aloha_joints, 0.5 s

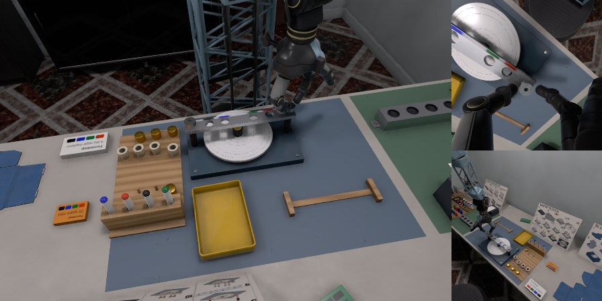R joints 20 31 13 132 -21 19 -101, 520 -69 121, -1 0 -100, -38 93 0, 35, tips 0 -30 176, 30 123 158, 0 28 178, -30 124 157. Torso joints 602. Base. Camera 1010 -391 620, -62 18 -77, 34 94 -6
[0.346, 0.540, 0.223, 2.312, -0.368, 0.330, -1.762, 0.23, 0.000, -0.030, 0.176, 0.030, 0.123, 0.158, 0.000, 0.028, 0.178, -0.030, 0.124, 0.157, 0.602, 0.000, 0.000, 0.000]

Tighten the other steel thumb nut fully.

[0.517, 0.571, 0.419, 2.312, -0.646, 0.377, -2.405, 0.23, 0.000, -0.029, 0.175, 0.030, 0.125, 0.157, 0.000, 0.027, 0.178, -0.030, 0.124, 0.157, 0.603, 0.000, 0.000, 0.000]
